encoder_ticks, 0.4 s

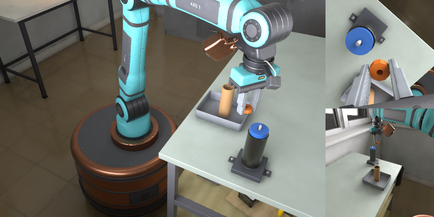R joints 33 7 82 0 91 -168, 618 -367 215, -1 0 -100, -71 -70 0, 27. Camera 643 -1002 686, -30 72 -62, 93 38 -1
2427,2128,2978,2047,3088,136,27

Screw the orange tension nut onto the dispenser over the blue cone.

2407,2169,2954,2052,3068,138,16
